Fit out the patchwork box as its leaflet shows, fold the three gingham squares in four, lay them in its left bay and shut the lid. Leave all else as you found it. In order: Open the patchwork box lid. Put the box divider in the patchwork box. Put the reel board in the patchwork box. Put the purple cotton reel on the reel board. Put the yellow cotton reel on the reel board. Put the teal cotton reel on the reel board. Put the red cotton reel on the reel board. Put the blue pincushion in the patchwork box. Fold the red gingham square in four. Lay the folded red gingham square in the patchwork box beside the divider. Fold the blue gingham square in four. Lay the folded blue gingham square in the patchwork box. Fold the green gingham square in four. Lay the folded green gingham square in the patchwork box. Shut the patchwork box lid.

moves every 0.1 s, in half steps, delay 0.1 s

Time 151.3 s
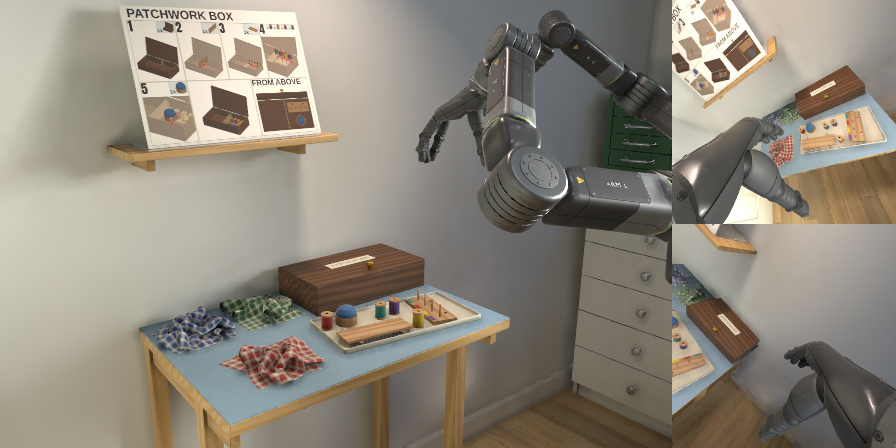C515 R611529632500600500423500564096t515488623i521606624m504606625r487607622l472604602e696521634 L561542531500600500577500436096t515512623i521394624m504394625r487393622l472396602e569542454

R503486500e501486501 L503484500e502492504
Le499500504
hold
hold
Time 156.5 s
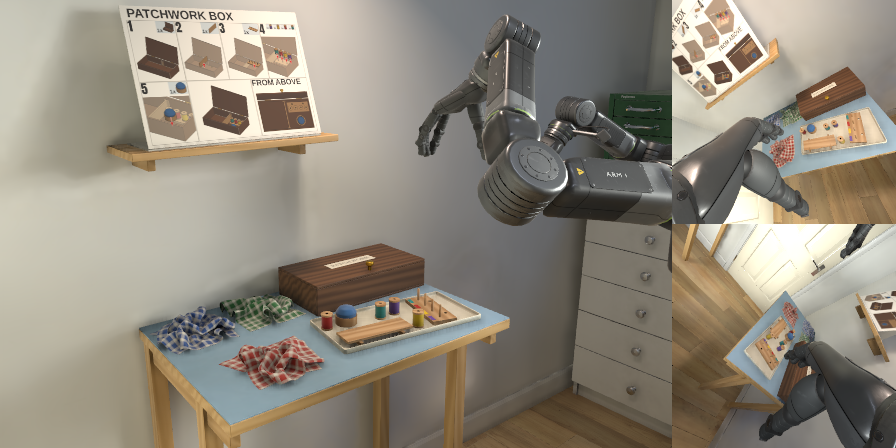C515 R623577610485597521419500441096t515488623i521606624m504606625r487607622l472604602e712564642 L561539531500600500577500436096t515512623i521394624m504394625r487393622l472396602e568540454

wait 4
R503496500
hold
hold
hold
Rm500499500
Ri498500500m500485500r500492501l500499501
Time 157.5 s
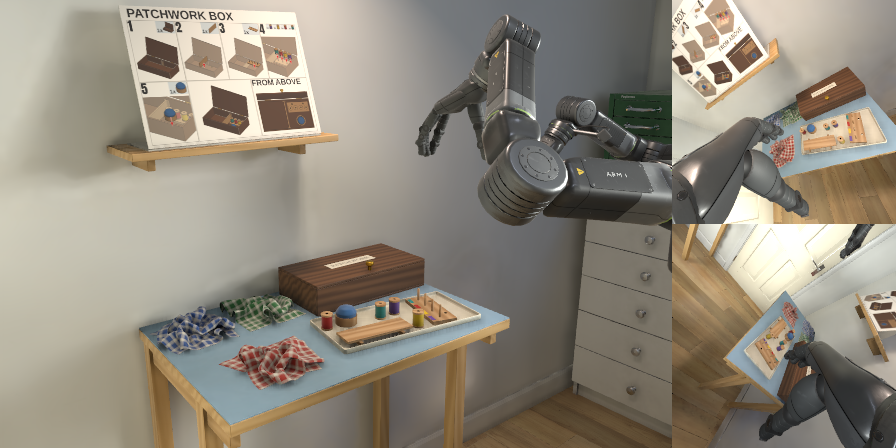C515 R623577610485597521419500441096t515488623i521606624m504606625r487607622l472604602e712564642 L561539531500600500577500436096t515512623i521394624m504394625r487393622l472396602e568540454

Ri496500500m500453485r500462496l502480507
Ri495500500m501445465r502437471l505448498
Rm502458453r502446450l507437471
Ri498500500m502482464r502473451l505458452
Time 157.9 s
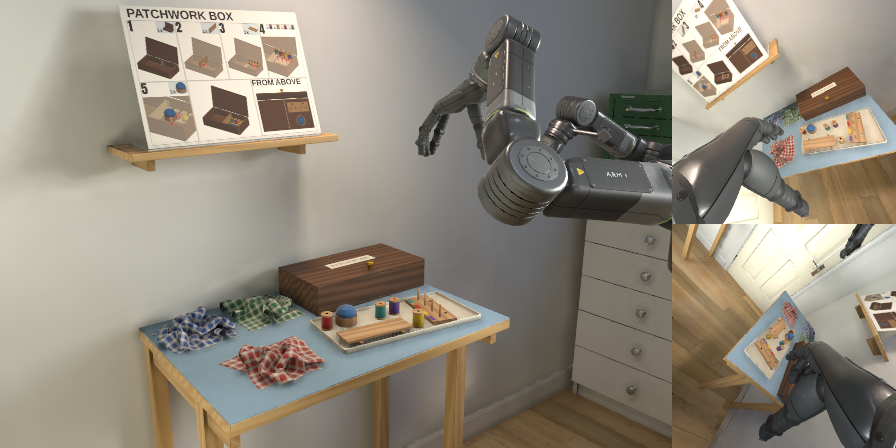C515 R623577610485597521419500441081t515488623i517606624m504561611r487567616l474580609e712564642 L561539531500600500577500436096t515512623i521394624m504394625r487393622l472396602e568540454

Rr501495473l502487461
Rl500501482
Rr500501497
Rr500500498l501500498 B502502500
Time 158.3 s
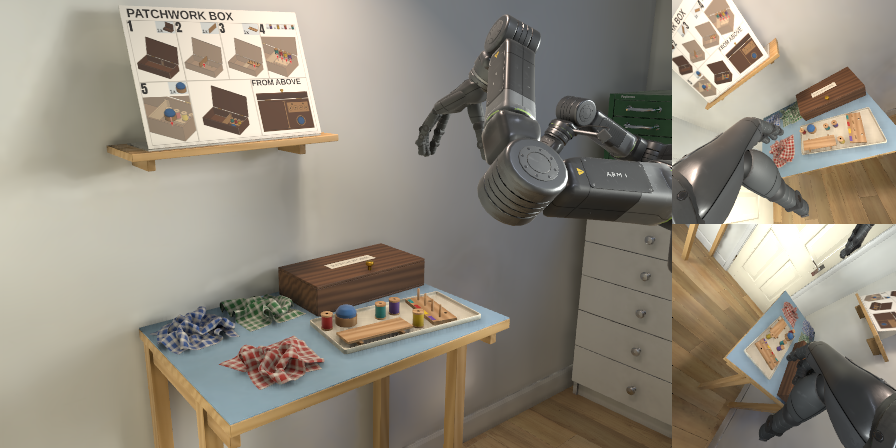C515 R623577610485597521419500442072t515488623i516605624m506544575r490540568l478539561e712564642 L561539531500600500577500436096t515512623i521394624m504394625r487393622l472396602e568540454

Rr500500499 B508506500
B517513500
B526520500
B534526500
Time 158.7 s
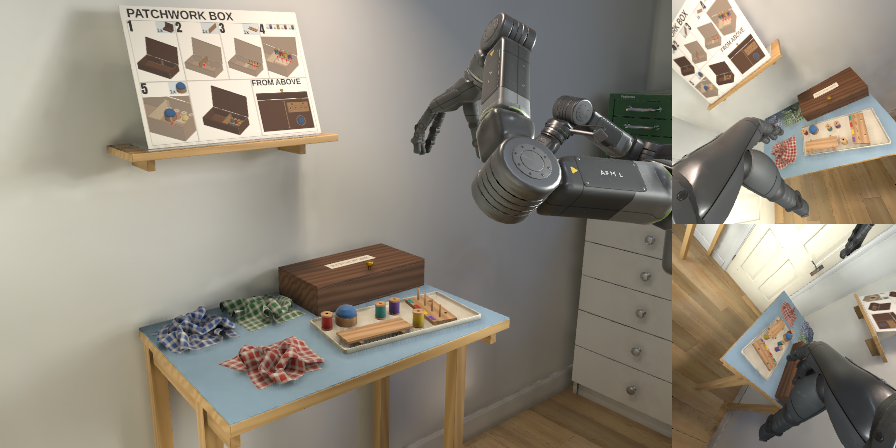C515 R619576611484596521419500442072t515488623i516605624m506543575r490540566l479539560e708564642 L557538531500600500577501436096t515512623i521394624m504394625r487393622l472396602e564540454

B541532500
B547536500
B551539499
B553541499
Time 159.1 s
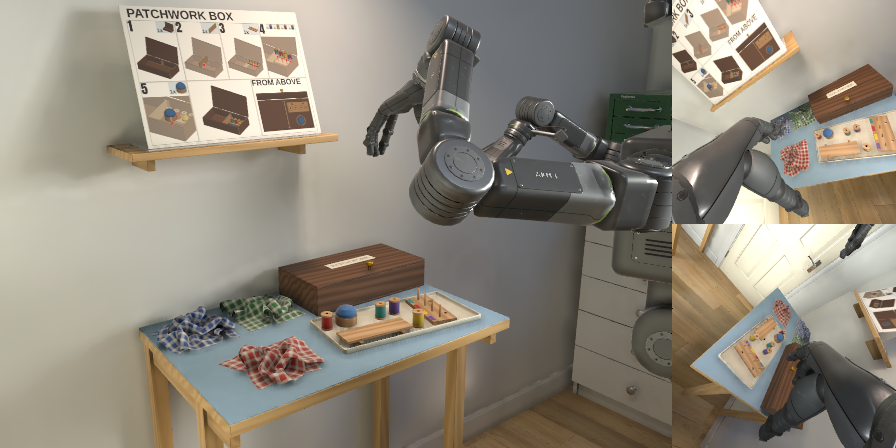C515 R595577611485597521419500441072t515488623i516605624m506543575r490540566l479539560e687564643 L532539532500600500577500436096t515512623i521394624m504394625r487393622l472396602e543540455

B553541500
B553541500
B550539500
B547537500
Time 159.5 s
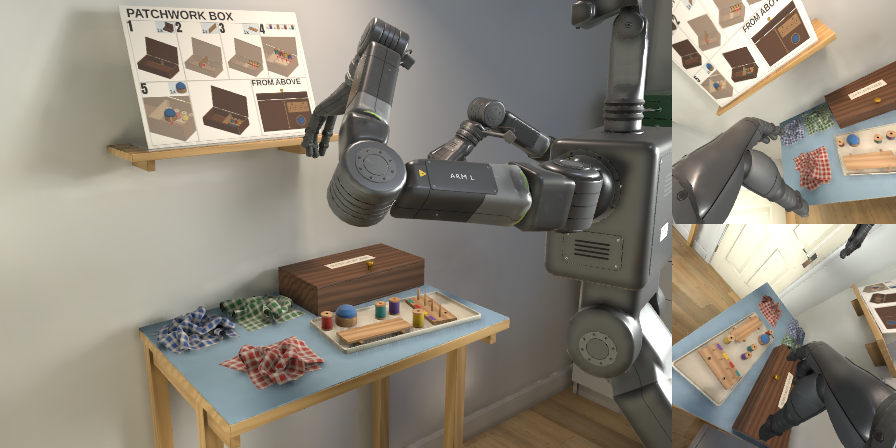C515 R569577613485597521419500442072t515488623i516606624m506543575r490540566l479539560e659564644 L506539533500600500577500436096t515512623i521394624m504394625r487393622l472396602e515540456

B543533500
B535527500
B528522499
B519515499
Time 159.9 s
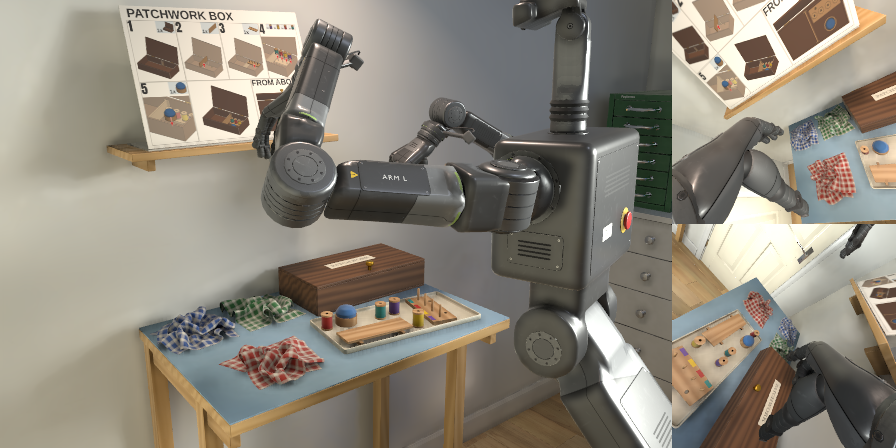C515 R544577613485597521419500442072t515488623i516606624m506543575r490540566l479539560e636564645 L481540534501600500577500436096t515512623i521394624m504394625r487393622l472396602e491539457

B510507500
hold
hold
hold
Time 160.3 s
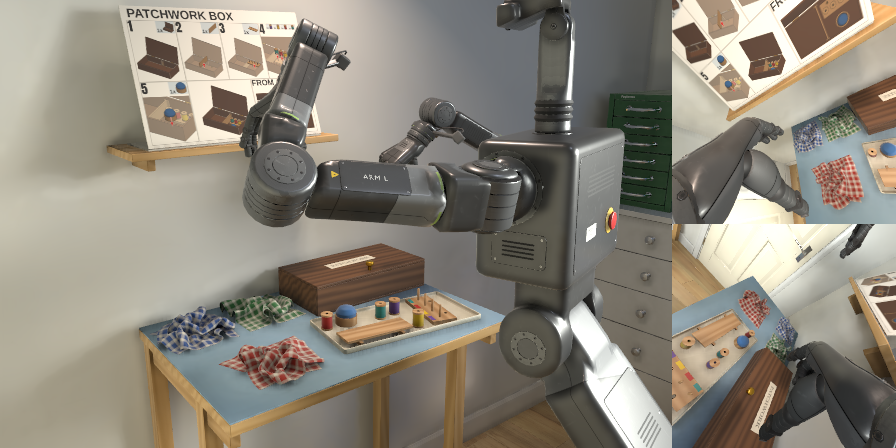C515 R540577614485597521419500442072t515488623i516606624m506543575r490540566l479539560e629564645 L477539534500600500577500436096t515512623i521394624m504394625r487393622l472396602e485539458

hold
hold
hold
hold
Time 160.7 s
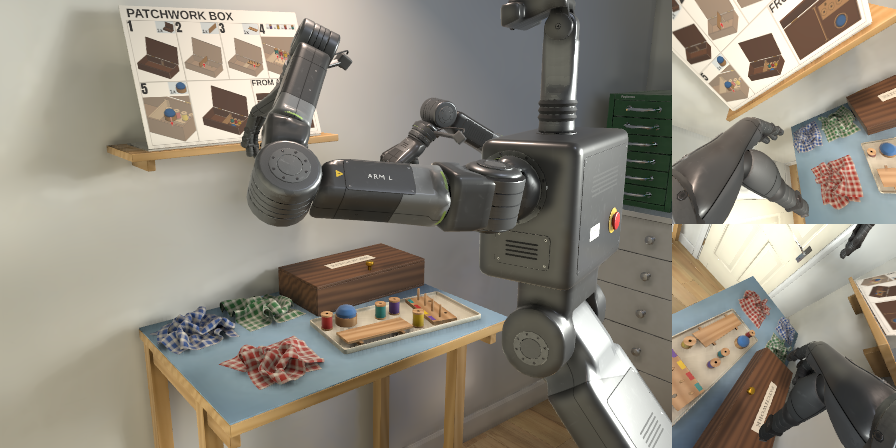C515 R540577614485597521419500442072t515488623i516606624m506543575r490540566l479539560e629564645 L477539534500600500577500436096t515512623i521394624m504394625r487393622l472396602e485540458

hold
hold
R501502499t500505501i500495501 L504502501t500496501i500505501m500505500r500505500l500503502
R500508497501500501500t500511501i500490501 L503510506501502501500e503498494
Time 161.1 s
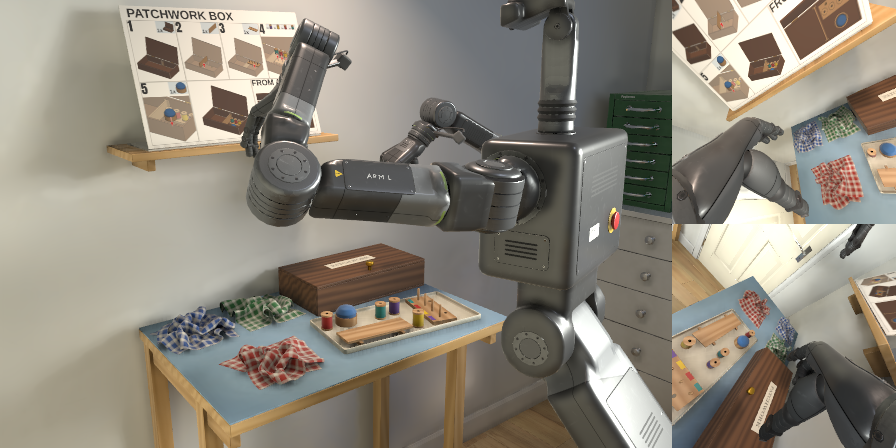C515 R540577614485597521419500442072t515488623i516605624m506543575r490540566l479539560e629564645 L477539534500600500577500436096t515512623i521394624m504394625r487393622l472396602e485540458

R497516494503500503500t500512501i500489501 L503520514504502504500i500505501m500505500r500505500l500503502e505496486
R496522493504500504500t500513500i500487500 L506528520506502505500t500493500i500506500m500505500r500505500l500504502e504502487
R493530493506500505500t500512500i500487500 L509540528507504507500t500494500m500505500r500505500
R491538495509500505500t500513500i500487500 L511552535509506508500t500495500i500504500m500505500r500505500l500503501
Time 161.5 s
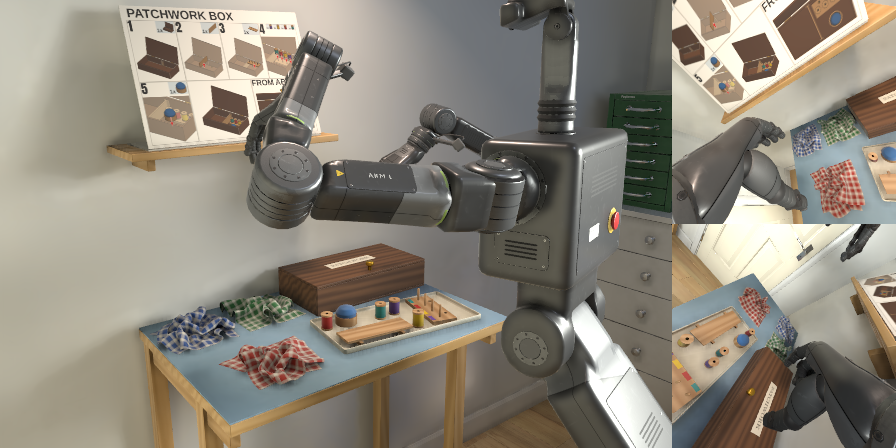C515 R539581613483596523419500442049t515503624i516590625m506543575r490540566l479539560e629566645 L478545538497600503576504435088t515505624i521403626m504401625r488401622l472401605e485540456

R489542495509500505500t500507500i500494500m500500499r500500499 L511560541510506510500t500495500i500505500m500505500r500505500
R487544496510500507500t501518499i501484499m500500497r500501498l500500498 L511566546512506511500t500494500i500505500m500505500r500505500
R487544496509500508500t500502500i500498500m500500499r500501500l500500499 L513568548513508512500t500494500m500505500r500505500l500504502
R489544498509500508500t500510499i500489499m500500499r500500499 L516566548512508514500t500494500i500505500m500505500r500505500l501509504
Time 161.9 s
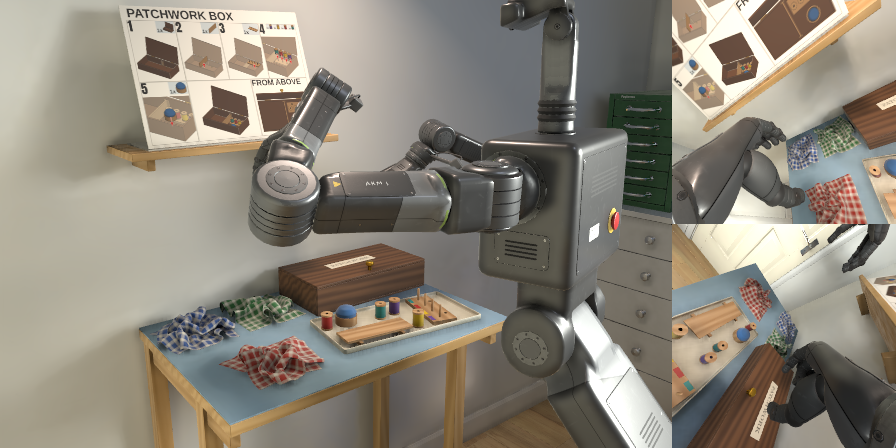C515 R536589612480594529419500442032t515515624i516578625m506544574r490540566l479539559e630570644 L479556546491599509573513433077t515499624i521408625m504406625r488406622l472403606e485546455

R489542500509500508500t499495500i499506500m500500502r500500501l500500501 L517560546513506512500t500494500i500505500m500505500r500505500l501514503
R490542502510500507500 L518558545513506512500t500495500i500505500m500505500r500505500l501510502
R489542503509500505500m500500501 L518552542513508512500t500495500i500505500m500505500r500505500l500505500
R489542503507500507500 L520548540513508512500t500495500i500505500m500505500r500505500l500504500
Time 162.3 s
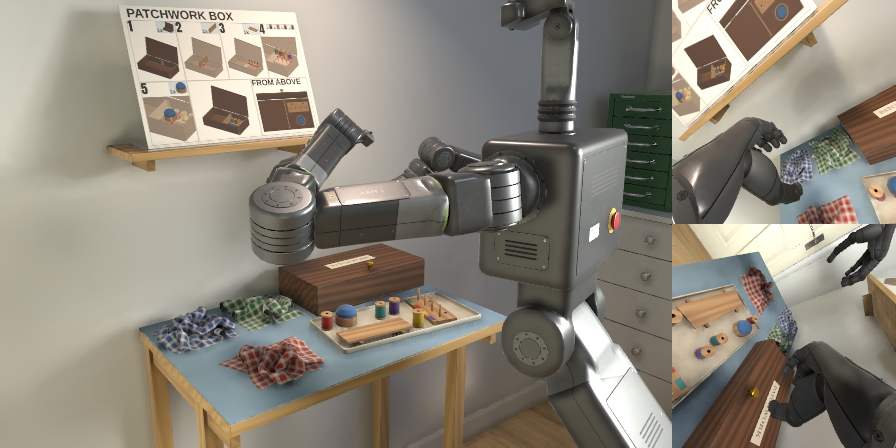C515 R533598613475590535419500442028t515517624i515577625m506543574r490540566l479539559e631576642 L481570556483597519567526431064t515492624i521414625m504413625r488412622l473416609e484554458

R490542505509500508500 L521544542515508514500t500495500i500505500m500505500r500505500
R492540506510500507500 L523538540515506514500t500496500i500505500m500505500r500505500l500504500
R493540507509500505500t500499500 L522534537517506514500t500496500i500505500m500505500r500505500l500504500
R493540510506500505500 L522532535520506516500t500496500i500505500m500505500r500505500l500504500
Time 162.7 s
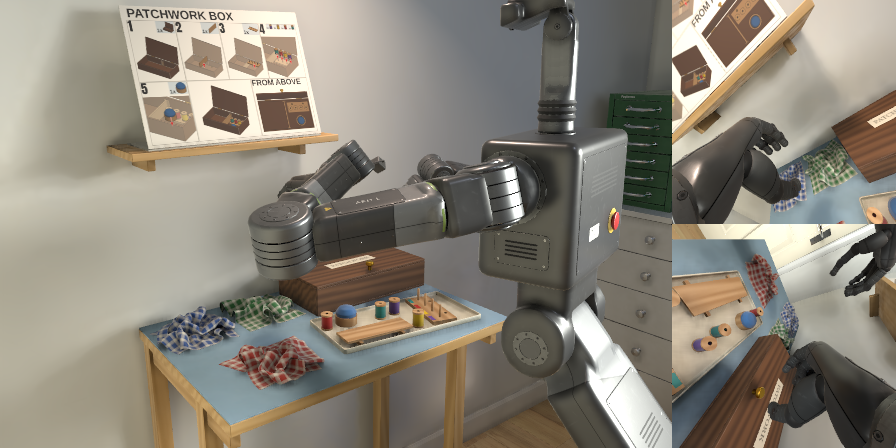C515 R530608614470586541419500442031t515515624i515579625m506543574r490540566l479539559e632581641 L485580567474592531560540431051t515486624i521421625m504419625r488419622l473421609e484561462

R491538513 L525532535523506516500t500496500i500505500m500505500r500505500l500504500
R491538516 L525530535523506516500t500496500i500505500m500505500r500505500l500504500
R488536519 L525530535523506516500t500496500i500505500m500505500r500505500l500504500
R488534519 L522528535523506516500t500496500i500505500m500505500r500505500l500504500
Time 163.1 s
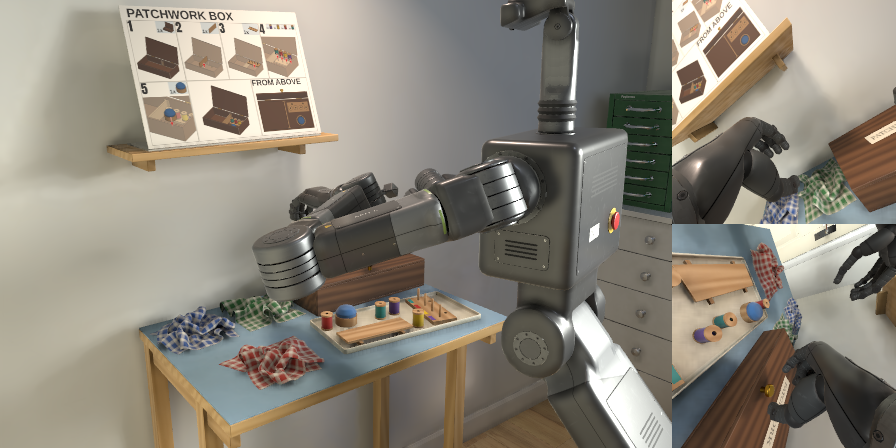C515 R528617617469585543419499442032t515514624i515579625m506543574r490540566l479539559e633584639 L490587575465582546551557436040t515481624i521427625m504426625r488425622l473426609e485571465

R488528516 L524528533522506515500t500496500i500505500m500505500r500505500l500504500
R491520513 L525524532522506515500t500496500i500505500m500505500r500505500l500505500
R495514509 L528524532523506516500t500496500i500505500m500505500r500505500l500505500
R499508504 L526520530523506516500t500496500i500505500m500505500r500505500l500505500e520546519
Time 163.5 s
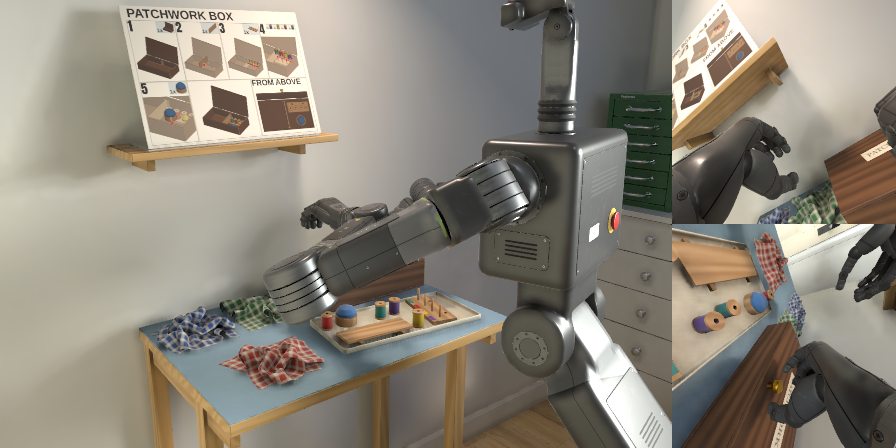C515 R525623621469585543419499442032t515514624i515579625m506543574r490540566l479539559e633586638 L495593583459569560541572444029t515477624i521433625m504432625r488432622l473431609e489583469

R500502500 L526518530523506516500t500496500i500505500m500505500r500505500l500505500e520542519
R500498500 L528514529520506516500t500496500i500505500m500505500r500505500l500505500e522540521
L528512526519506515500t500496500i500506500m500505500r500505500l500506500e522538518
L523506522519504512500t499495500i500506500m500505500r500505500l500506500e519530515
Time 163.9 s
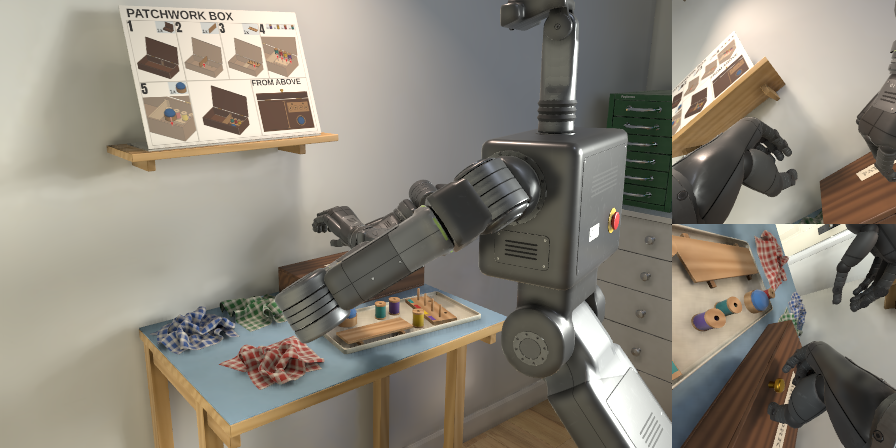C515 R525624621469585543419499442032t515514624i515579625m506543574r490540566l479539559e632587638 L499596589455556570531583453020t516473624i521439626m504437625r488437622l472437609e493592473

L518504516516504509500t499495500i500506500m500505500r500505500l500506500
L515502511512502508500t500495500i500506500m500505500r500505500l500506500
L510502507506502505500t500495500i500506500m500505500r500505500
L507498504504502504500t500495500m500505500r500505500
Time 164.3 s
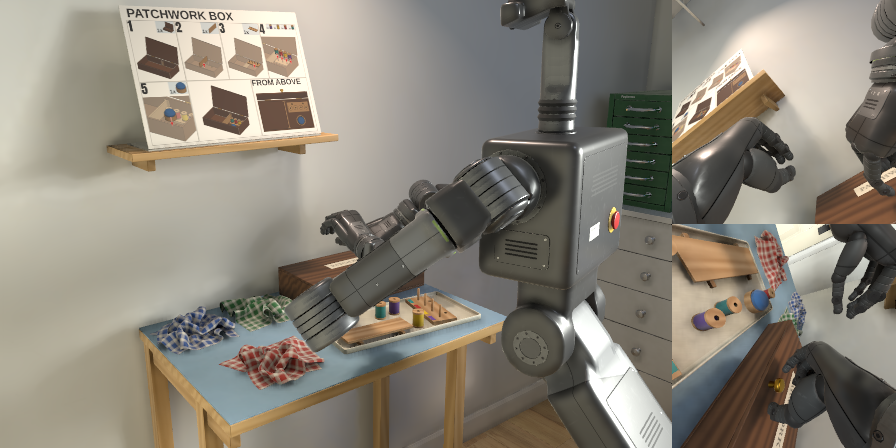C515 R525624621469585543419499442032t515514624i515579625m506543574r490540566l479539559e632587638 L503597594453544577523590462008t515467624i521446626m504444625r488443622l472444610e497598476

Lt500495500m500505500r500504500
Lt500495500
R501498499 Lt500495500
Lt500496499i500502499m500501499
